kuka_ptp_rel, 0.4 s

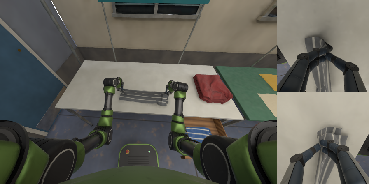R joints 10 9 106 16 -68 163, 603 -270 896, 16 6 -99, -98 -14 -17, 0, tips 0 -13 146, 12 1 146, -12 2 147. L joints -2 14 99 14 -66 165, 639 161 896, 14 -8 -99, 94 -31 16, 0, tips 0 14 142, 12 2 144, -12 2 144. Torso joints 617. Base. Head 0 55. Camera 106 0 1612, 57 0 -82, 0 -100 0

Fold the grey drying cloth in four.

R: PTP_REL {A1 -0.44, A2 5.52, A3 -11.89, A4 0.08, A5 3.71, A6 -0.74}
L: PTP_REL {A1 -0.25, A2 6.06, A3 -13.15, A4 0.28, A5 4.46, A6 -1.13}
